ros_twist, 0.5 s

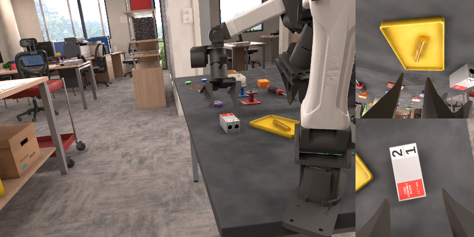R 375 31 67, -23 39 -89, 74 66 10, 68. L 163 39 98, 42 -40 -82, 68 73 -1, 29. Camera -2 752 291, 59 -75 -31, -80 -59 -9

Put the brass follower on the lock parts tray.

right_twist: {linear: {x: 0.008, y: -0.016, z: 0.072}, angular: {x: 0.05, y: -0.04, z: 0.01}}
right_gripper: {position: 0.068}
left_twist: {linear: {x: -0.003, y: 0.013, z: -0.001}, angular: {x: 0.05, y: 0.01, z: 0.01}}
left_gripper: {position: 0.029}
